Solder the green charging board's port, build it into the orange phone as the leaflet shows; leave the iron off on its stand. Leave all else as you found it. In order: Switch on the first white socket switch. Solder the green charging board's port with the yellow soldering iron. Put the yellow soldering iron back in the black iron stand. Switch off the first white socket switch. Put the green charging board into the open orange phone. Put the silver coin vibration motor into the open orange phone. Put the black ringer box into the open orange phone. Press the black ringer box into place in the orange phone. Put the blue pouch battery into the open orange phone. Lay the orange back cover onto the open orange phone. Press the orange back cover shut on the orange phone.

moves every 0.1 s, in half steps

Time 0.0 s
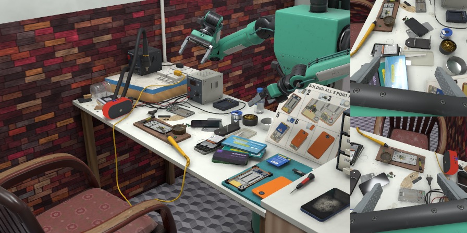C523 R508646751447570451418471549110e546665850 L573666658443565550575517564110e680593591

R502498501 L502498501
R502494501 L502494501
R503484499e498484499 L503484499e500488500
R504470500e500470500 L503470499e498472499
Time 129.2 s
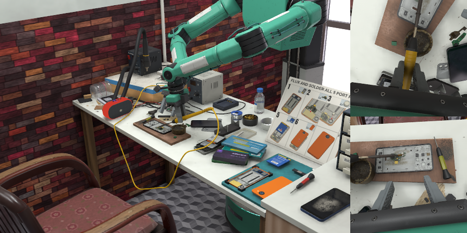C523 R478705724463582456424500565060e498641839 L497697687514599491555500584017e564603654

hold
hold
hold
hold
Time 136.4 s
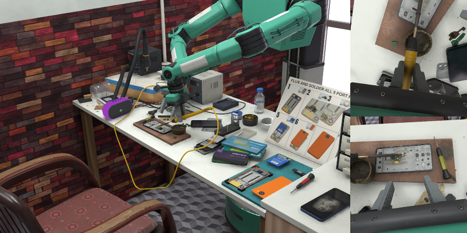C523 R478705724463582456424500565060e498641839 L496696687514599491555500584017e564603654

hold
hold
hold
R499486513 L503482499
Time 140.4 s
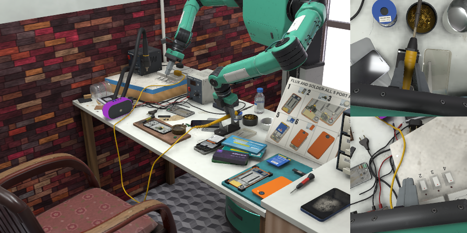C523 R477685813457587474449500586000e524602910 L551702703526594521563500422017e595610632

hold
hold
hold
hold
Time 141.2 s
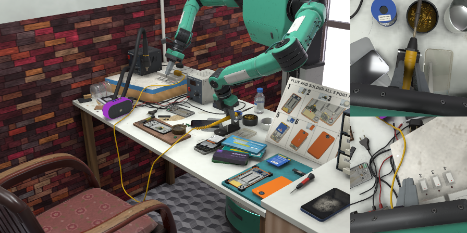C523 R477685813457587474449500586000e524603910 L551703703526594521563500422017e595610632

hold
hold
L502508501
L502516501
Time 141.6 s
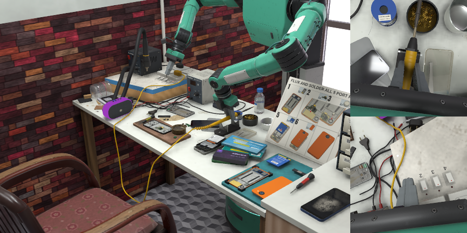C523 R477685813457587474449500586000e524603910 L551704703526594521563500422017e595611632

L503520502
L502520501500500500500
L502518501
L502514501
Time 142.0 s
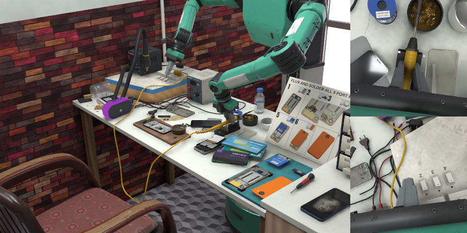C523 R477685813457587474449500586000e524603910 L551709704526594521563500422017e594613633

L503508499
hold
hold
hold
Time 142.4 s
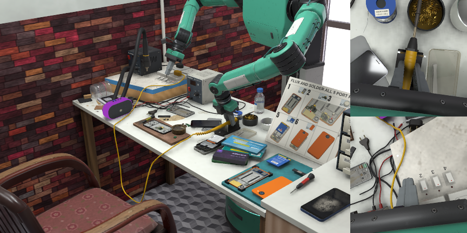C523 R477685813457587474449500586000e524603910 L551710704526594521563500422017e594614633

L503498499500500500525
hold
hold
hold
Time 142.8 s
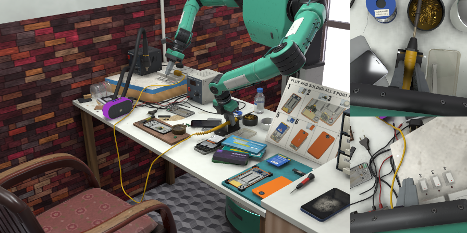C523 R477685813457587474449500586000e524603910 L551710704526594521563500422021e594614633

hold
hold
hold
hold
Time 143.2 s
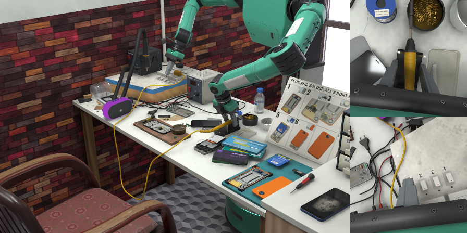C523 R477685813457587474449500586000e524603910 L551710704526594521563500422042e594614633

hold
hold
hold
hold
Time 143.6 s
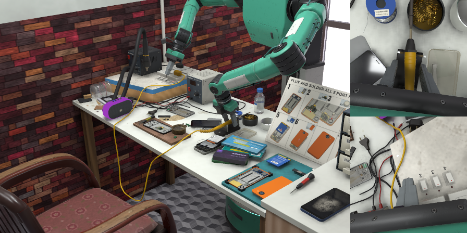C523 R477685813457587474449500586000e524603910 L551710704526594521563500422042e594614633

hold
hold
R503512499
R503528499
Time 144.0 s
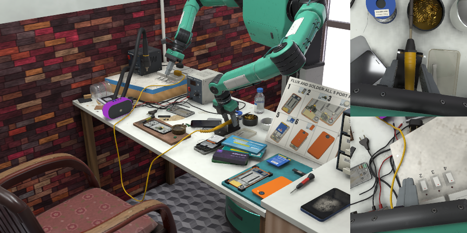C523 R477686813457587474449500586000e523603910 L551710704526594521563500422042e594614633

R503534499
R503530499
R504526500
R503518499
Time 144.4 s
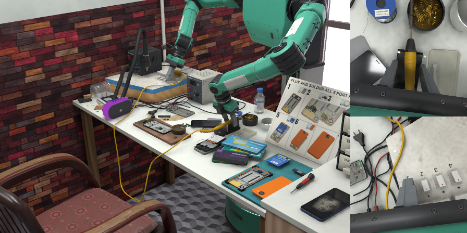C523 R477693813457587474449500586000e522606909 L551710704526594521563500422042e594614633

R503510499
R504504500
R503490502
R503472502
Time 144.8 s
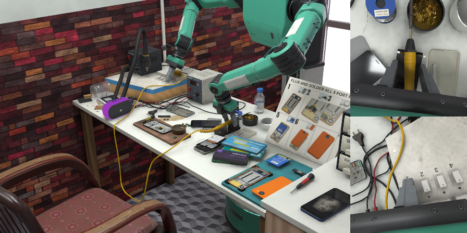C523 R478693813457587474449500586000e522606909 L551710704526594521563500422042e594614633

R503458499
R504458500
R503474499
R501490498
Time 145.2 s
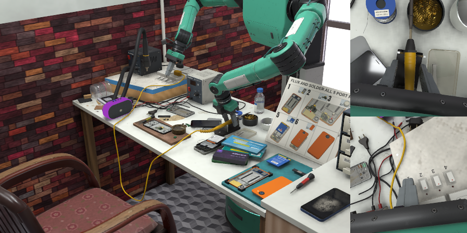C523 R478686813457587474449500586000e524603910 L552710704526594521563500422042e594614633

hold
hold
R503486502500500500511
R505470503500500500534
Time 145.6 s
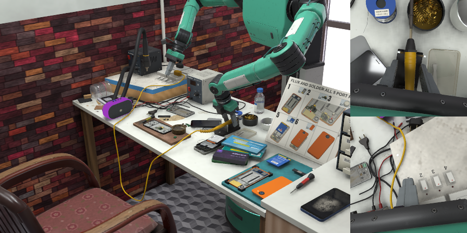C523 R478685813457587474449500586004e524603911 L551710704526594521563500422042e594614633

R506456501
R506448501499500502520
R505454503
R503466502
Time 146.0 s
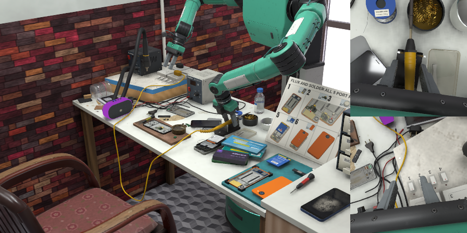C523 R478675814457586474449500586045e527599913 L551710704526594521563500422042e594614633

R503480499
hold
hold
L502482501
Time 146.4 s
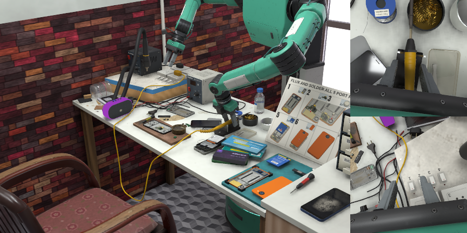C523 R478672814457586474449500586045e527598913 L551710704526594521563500422042e594614633

L500464500e499478495
L497450498500498500500e497468494
L491444499500496500500
L485458503500484500500
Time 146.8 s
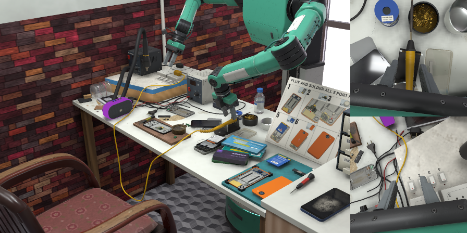C523 R478673814457586474449500586045e527598913 L550700704526594522564500423042e594608632

L480478502501470498500
L476490502503464499500
L473494503502464501500
L470498503500464500500
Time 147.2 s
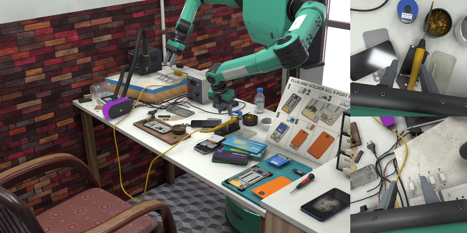C523 R478673814457586474449500586045e527598913 L544697704520594528581501442042e596608631

L470498503500464500500
L468496502502464501500
L469496501502464501500
L469498501502464501500
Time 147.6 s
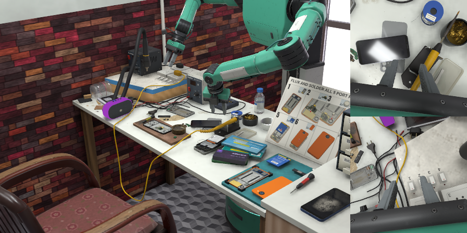C523 R478673814457586474449500586045e527598913 L537696705511594533594501467042e596609631

L468496502500464500500e494500503
L468496502500464500500e491496504
L468496502502464501500
L468496500502464501500
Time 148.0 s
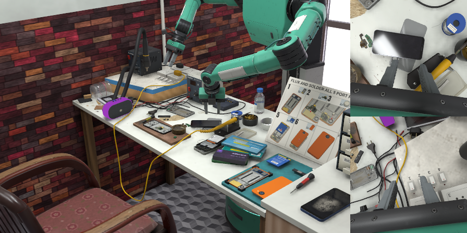C523 R478673814457586474449500586045e527598913 L529696706502593536600500494042e595609631

L468498500500464500500
L469498501500464500500
R503498499 L469498501502464501500
L469498501502464501500
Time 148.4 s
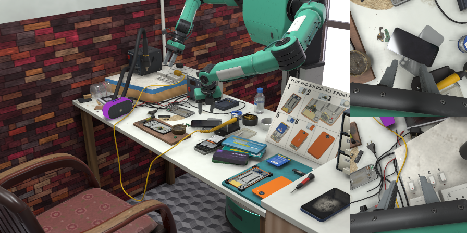C523 R478673814457586474449500586045e527598913 L522695705492593536597500522042e594610632

L469498501500464500500
L468498500499464502500
L469500498499464502500
L470500499502464501500
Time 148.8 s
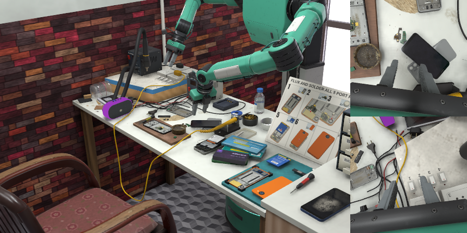C523 R478673814457586474449500586045e527598913 L514696705482593532587500549042e592611634

L470498499502464501497e486500508
L469498498501464503500
L469500498500464504500
L470502499499464506500
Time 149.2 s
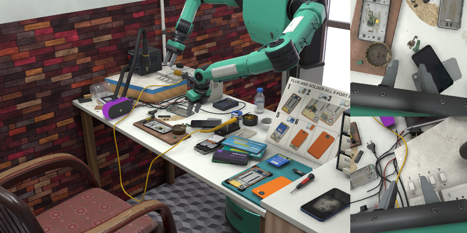C523 R478673814457586474449500586045e527598913 L507696705472592526571501571039e589612635

L469500498500464507497
L469500498500464507500
L470500496501464505500
L470500496501464505500
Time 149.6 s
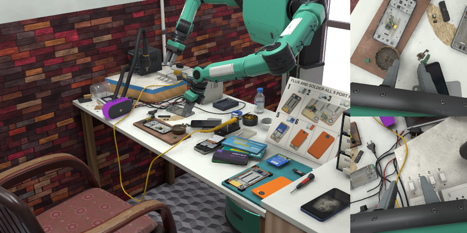C523 R478673814457586474449500586045e527598913 L499696705462591518548503588036e587616638

L472502497499464506496
L472502497499464506500
L472500497500464507500e482518519
L472502497500464507500
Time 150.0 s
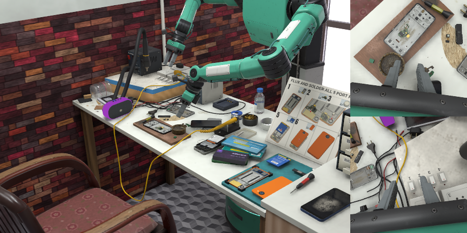C523 R478673814457586474449500586045e527598913 L492697704455589506522504597032e584620642

L470502496500466507496
L471502494499466506500
L473502495499464506500
L473502495500464507500
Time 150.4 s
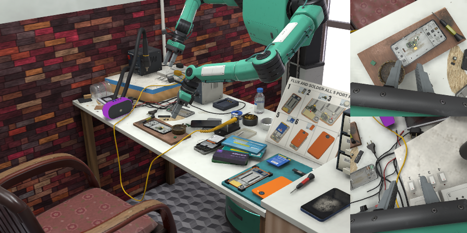C523 R478673814457586474449500586045e527598913 L485698703451587493495505600028e579626647

L473502495501464505496
L474502496500464504500e473516535
L474502496499464506500e472514537
L474502496500464507500e473516538
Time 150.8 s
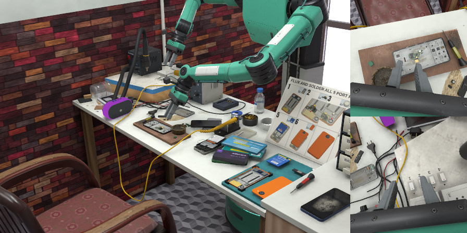C523 R478673814457586474449500586045e527598913 L479699702451585480467504594024e574630655

L474502496500464507497
L475502495499464506500
L477506496499466506500
L481516496500472504500
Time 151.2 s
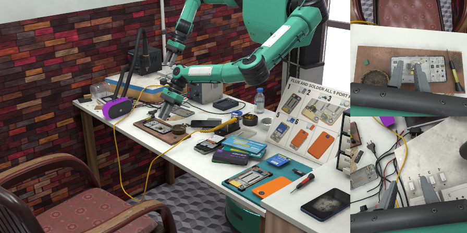C523 R478673814457586474449500586045e527598913 L473700702455583467443501582021e569633663

L487524499501480503500
L492528498501490503500
L498530499
L503520499
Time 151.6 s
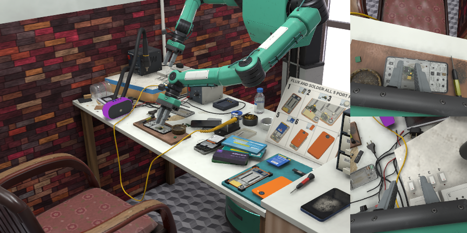C523 R478673814457586474449500586045e527598913 L470707701457582463435500576021e567637669

hold
hold
L504504498
L503510495500498500500
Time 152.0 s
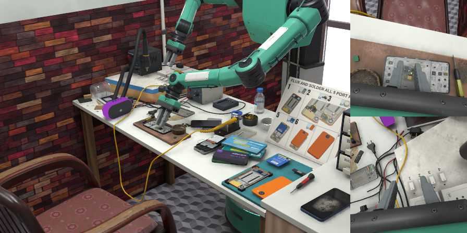C523 R478673814457586474449500586045e527598913 L470708701457582463435500576021e567638669

L503512495e494498506
L503510499e491492504
Le494494503
hold
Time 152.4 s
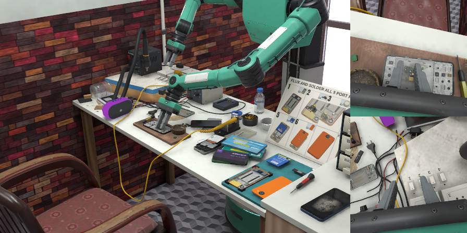C523 R478673814457586474449500586045e527598913 L470711701457582462434500576021e566637670

L503498499
L503498499500500500495
hold
L503498499500500500495
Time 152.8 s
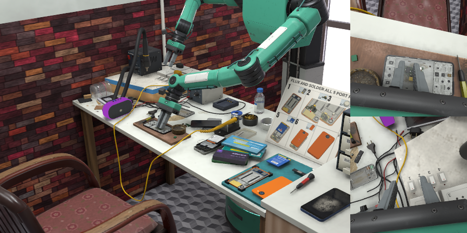C523 R478673814457586474449500586045e527598913 L471711701457582462434500576016e566637670

hold
L503498499499500502497
hold
L503498499500500500497
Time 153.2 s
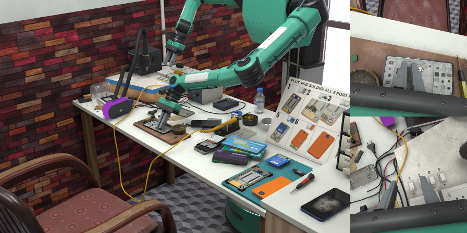C523 R478673814457586474449500586045e527598913 L471711701457582462434500576007e566637670

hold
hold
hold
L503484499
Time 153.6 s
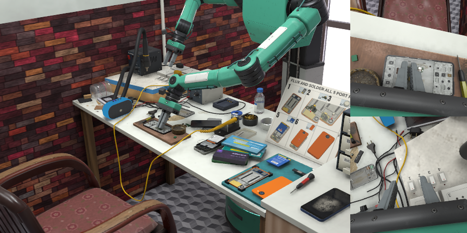C523 R478673814457586474449500586045e527598913 L471711701457582462434501576006e566637670

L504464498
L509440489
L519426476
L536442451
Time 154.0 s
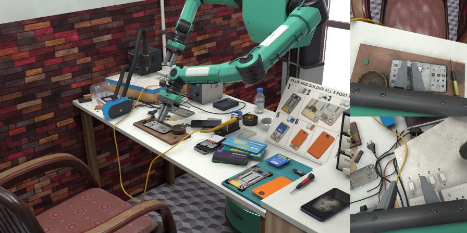C523 R478673814457586474449500586045e527598913 L472699698457582462435500576007e568632663

L551470428
L559488416500502500505
L560496414e563482433
L560500417500500500505e564482438
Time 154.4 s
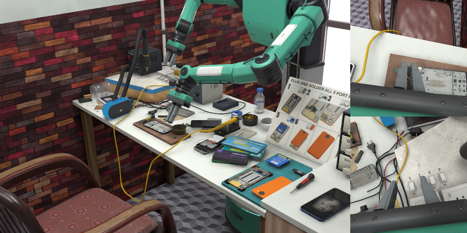C523 R479672814457586474449500586045e527598913 L484695681456582462435500576007e581628648

L560500417e568484443
L560500417501500498500e571484447
L560498417e572484452
L560498417e575482456
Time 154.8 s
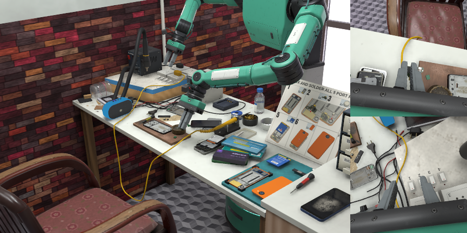C523 R478673814457586474449500586045e527598913 L497695663457582463435500576007e597624635

L560500417e574480460
L560500417e575478463
L560498417500502500500e575476467
L559498416e575476472
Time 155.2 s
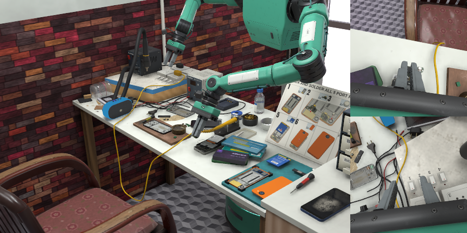C523 R478673814457586474449500586045e527598913 L510695644456582463436500577007e614619627

L560498417e571478477
L560500417e569476480
L560498417e567474484
L560498417e565474487
